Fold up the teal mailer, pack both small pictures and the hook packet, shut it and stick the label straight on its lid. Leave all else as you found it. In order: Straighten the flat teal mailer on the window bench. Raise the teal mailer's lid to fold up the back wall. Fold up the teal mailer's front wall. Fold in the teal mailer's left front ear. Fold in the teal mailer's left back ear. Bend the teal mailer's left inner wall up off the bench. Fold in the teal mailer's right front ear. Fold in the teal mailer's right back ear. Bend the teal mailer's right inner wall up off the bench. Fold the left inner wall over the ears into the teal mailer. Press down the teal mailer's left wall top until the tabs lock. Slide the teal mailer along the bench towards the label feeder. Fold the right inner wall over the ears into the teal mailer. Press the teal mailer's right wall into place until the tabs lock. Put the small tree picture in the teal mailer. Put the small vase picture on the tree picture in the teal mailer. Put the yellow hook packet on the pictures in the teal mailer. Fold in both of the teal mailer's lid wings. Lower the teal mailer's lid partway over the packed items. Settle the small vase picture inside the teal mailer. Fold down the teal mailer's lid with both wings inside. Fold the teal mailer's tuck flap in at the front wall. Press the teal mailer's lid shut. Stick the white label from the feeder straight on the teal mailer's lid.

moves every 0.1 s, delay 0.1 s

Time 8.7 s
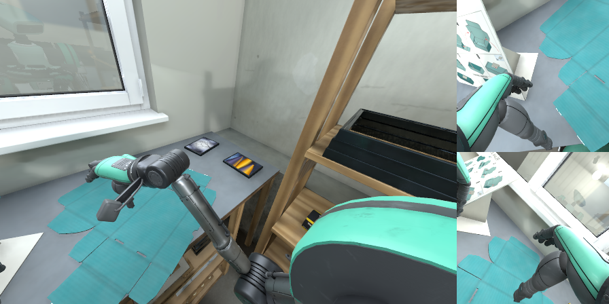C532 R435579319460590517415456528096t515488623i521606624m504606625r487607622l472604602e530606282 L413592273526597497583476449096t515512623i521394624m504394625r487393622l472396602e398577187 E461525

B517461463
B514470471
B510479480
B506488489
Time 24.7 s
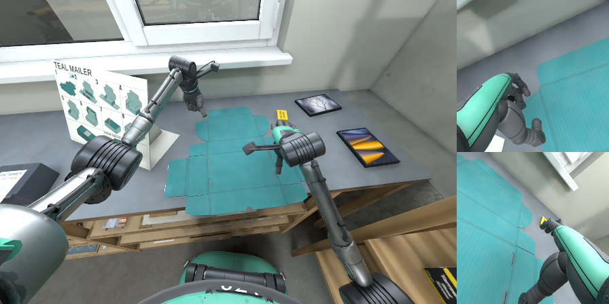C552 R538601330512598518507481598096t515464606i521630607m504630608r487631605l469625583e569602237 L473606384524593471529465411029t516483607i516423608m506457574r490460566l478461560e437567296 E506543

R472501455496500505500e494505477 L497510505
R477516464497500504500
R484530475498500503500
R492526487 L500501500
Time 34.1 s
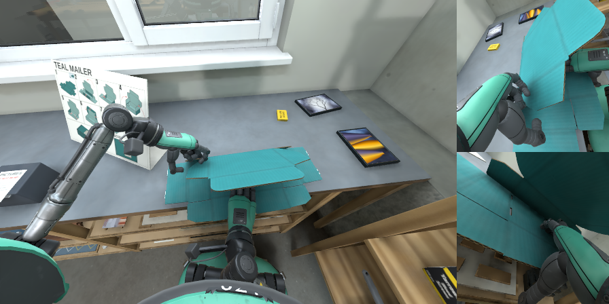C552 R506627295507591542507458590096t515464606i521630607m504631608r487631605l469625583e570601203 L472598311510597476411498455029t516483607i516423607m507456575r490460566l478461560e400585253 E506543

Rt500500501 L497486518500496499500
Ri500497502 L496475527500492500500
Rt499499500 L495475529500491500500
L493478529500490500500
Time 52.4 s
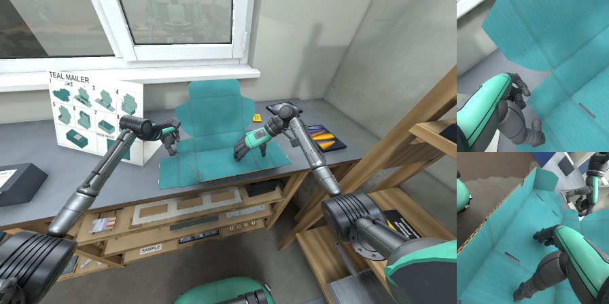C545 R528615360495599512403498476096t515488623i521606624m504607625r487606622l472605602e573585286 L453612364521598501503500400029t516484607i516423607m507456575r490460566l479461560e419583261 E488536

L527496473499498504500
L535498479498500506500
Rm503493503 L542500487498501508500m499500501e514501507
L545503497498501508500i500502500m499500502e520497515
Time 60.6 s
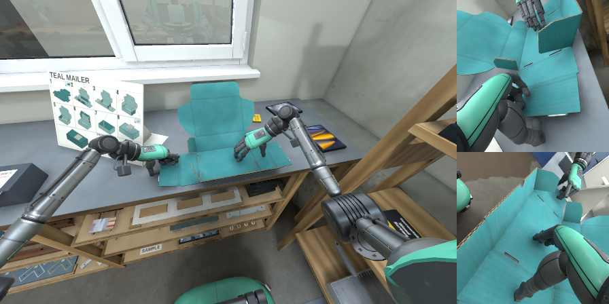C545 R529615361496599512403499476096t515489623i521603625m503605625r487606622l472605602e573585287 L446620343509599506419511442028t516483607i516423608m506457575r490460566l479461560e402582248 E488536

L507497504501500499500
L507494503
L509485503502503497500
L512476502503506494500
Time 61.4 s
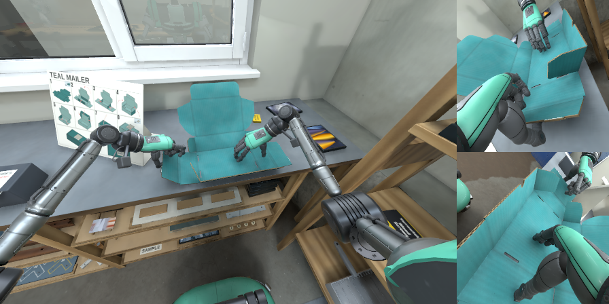C545 R529615361496599512403499476096t515488623i521603625m503605624r487606622l472605602e573585287 L455608345518598511417522448029t516484607i516423608m506457575r490460566l479461560e404582250 E488536

L522478507505500492500e504500505
L525482507505500492500t500500499
L528486507505500492500
L530489508505500492500
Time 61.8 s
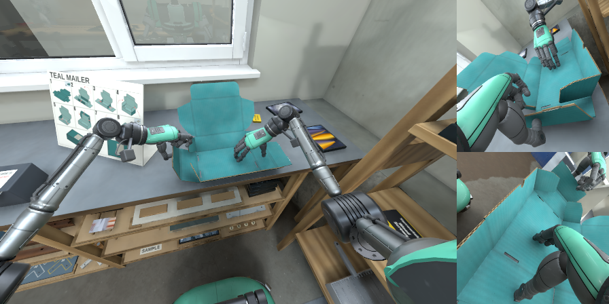C545 R529615361496599512403499476096t515488623i521603625m503605625r487606622l472605602e573585287 L464598347528594518420534450029t516484607i516423608m506457575r490460566l479461560e406582252 E488536

L531493509505500492500
L531497509504500493500
L532503509502500495500
L528505508
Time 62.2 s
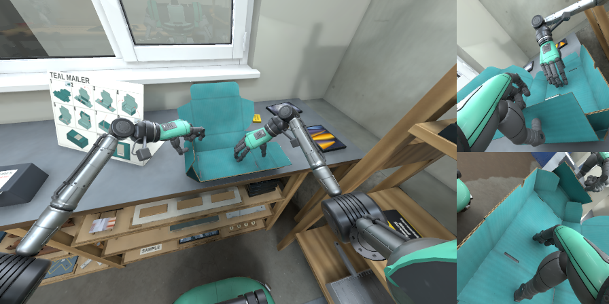C545 R529615361496599512403499476096t515488623i521603625m503605625r487606622l472605602e573585287 L476594350538589524424545453028t516483607i516423608m506457575r490460566l479461560e412585254 E488536

L506499503498499502500
L481492498497497506500
L465488494496496507500
L462490493495497507500
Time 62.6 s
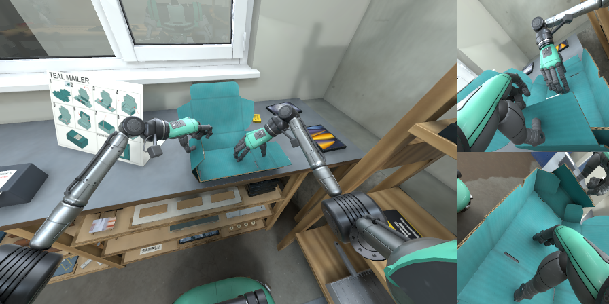C545 R528615360496599512403499476096t515488623i521603625m503606624r487606622l472605602e573585287 L479592351536590523424543451028t516483606i516423608m506457575r490460566l479461560e412584256 E488536

R500509499 L461493494494497507500t500501500
R499508499 L461496494494496507500
R489507497 L461500493495496507500
R479507494 L464500493495496507500
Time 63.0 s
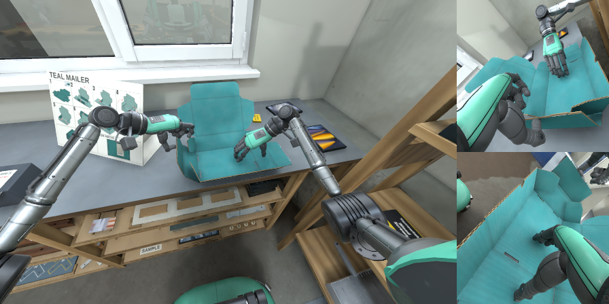C545 R528615360496599511403499476096t515488623i521603625m503605625r487606622l472605602e573585287 L463589347526595518423532445029t516484607i516423608m506457575r490460566l479461560e404579254 E488536

R472508492 L476501496
R473505492e485506499
R485489496498502497500
R499469500497503497500
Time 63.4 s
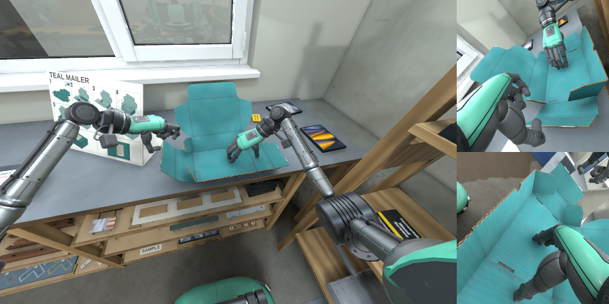C545 R520615358496599511403499476096t515488623i521601626m504601625r487606622l472605602e569587286 L453589345519597515423525441029t516484607i516423608m506457575r490460566l479461560e400577251 E488536

R508452502498504498500i500503499m500501500r500499500l500499501
R510451498497504499500t500499500i500504499m500501500r500501500l500499500e513482513
R511459492497508501500r500501500l499500500e525485506
R512469488496513502500l500501500e527494495
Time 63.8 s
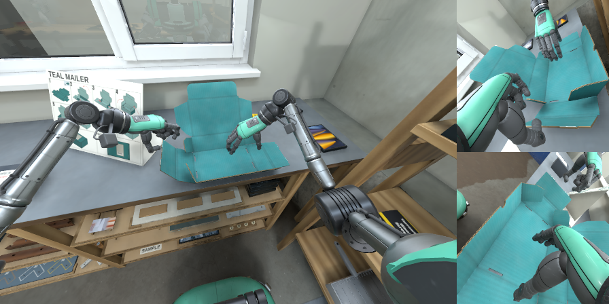C546 R521599357499600508402501481096t515488623i521602625m504606626r488606622l472604603e570582290 L453589345519597515423524441029t516484607i516423608m506457575r490460566l479461560e400577251 E488536

R512481484497516504500e521506486
R511488484497517504500
R510493483498517504500
R510494484498517504500
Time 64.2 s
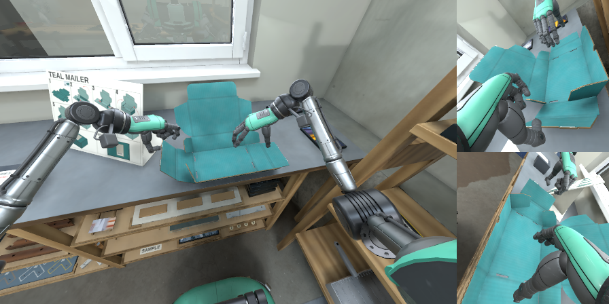C546 R526590351496600504400496501096t515488623i521605624m504607626r487607622l472603603e579583286 L453589345519597515423524441029t516484607i516423608m506457575r490460566l479461560e400577251 E488536

R510495484498516504500
R510495485498515504500
R506497490499510503500
R502499496499504501500
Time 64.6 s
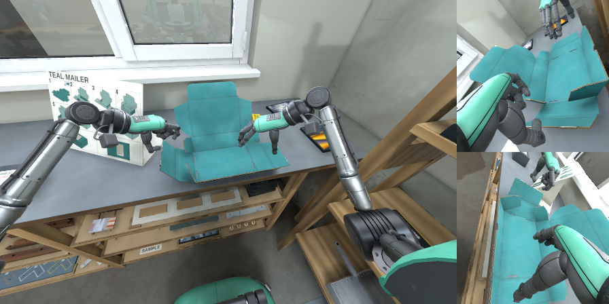C546 R529587345491600503403490524096t515488623i521605624m504607626r487607622l472603603e585588277 L453589345519597515423525441029t516484607i516423608m506457575r490460566l479461560e400577251 E488536

hold
hold
hold
L500499499
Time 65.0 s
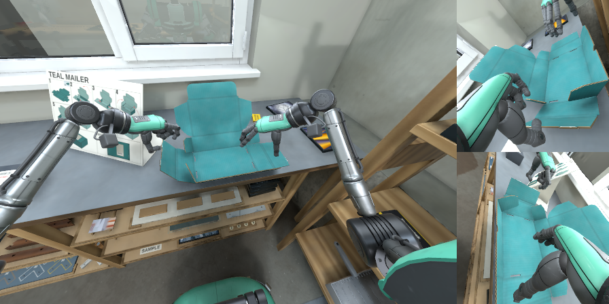C546 R530587344490599503405490528096t515488623i521605624m504607626r487607622l472603603e585589275 L453589345519597515423524441029t516484607i516423608m506457575r490460566l479461560e400577251 E488536

L500499498
hold
hold
hold
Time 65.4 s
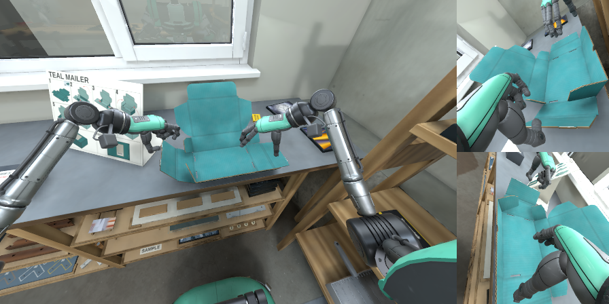C546 R530587344490599503404490528096t515488623i521605624m504607626r487607622l472603603e585589275 L453589345519597515423524441029t516484607i516423608m506457575r490460566l479461560e400577250 E488536

L501500500
L503500500 B501502500
L506499500 B501505500
L508499499 B502509500
L509500499 B502511500
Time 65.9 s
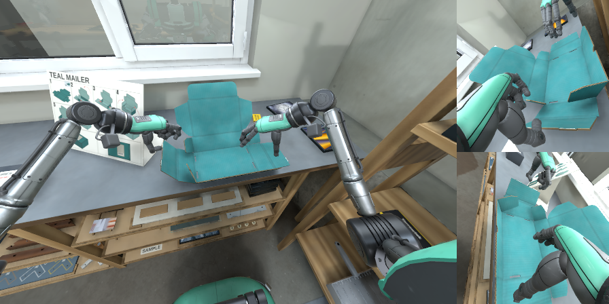C546 R530587344490599503404490528096t515488623i521605624m504607626r487607622l472603603e585589275 L455589345519597515423524441029t516484607i516423608m506457575r490460566l479461560e400577251 E488536

L512500499500500500500 B503513500
L514500500 B503514500
L516499500 B504515500
L516500500 B504515500
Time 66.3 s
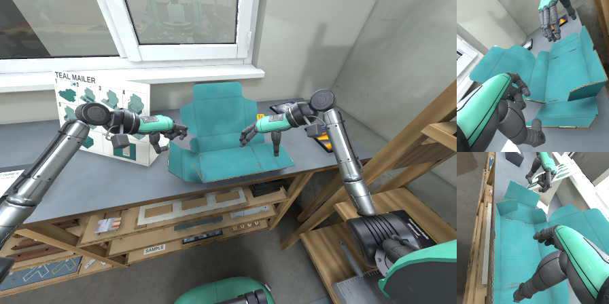C546 R530587344490599503404490528096t515488623i521605624m504607626r487607622l472603603e586589275 L460589344519597515423524441029t516484607i516423608m506457575r490460566l479461560e402577252 E488536

L515500499 B503515500
L514500499 B503514500
L513499499 B503513500
L512500499 B503512500
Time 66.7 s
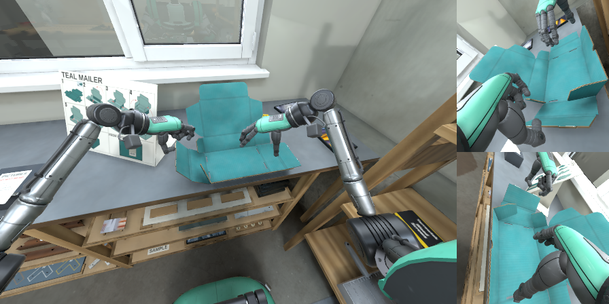C545 R530587344490599503404490528096t515488623i521605624m504607626r487607622l472603603e586589275 L466589344519597515423524440029t516484607i516423608m506457575r490460566l479461560e405578254 E488536

L510500500 B502510500
L507500500 B501507500
hold
hold
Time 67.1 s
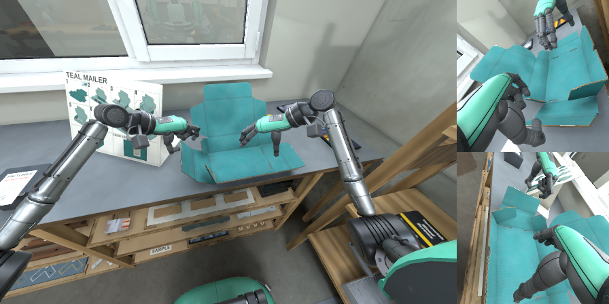C546 R530587344490599503404490528096t515488623i521605624m504607626r487607622l472603603e586589275 L470589344519597515423524441029t516484607i516423608m506457575r490460566l479461560e406579255 E488536

hold
R501500500 L501500500
hold
hold
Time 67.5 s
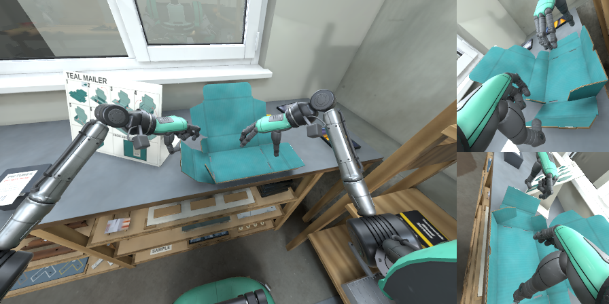C546 R530587344490599503404490528096t515488623i521605624m504607626r487607622l472603603e585589275 L470589344519597515423524441029t516484607i516423608m506457575r490460566l479461560e405579255 E488536

hold
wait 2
Lt501501503i500497505m500500503
Lt502507512i500489514m499499518r500503509l501501504
Lt500517516i502479516m498480540r498490538l501501522
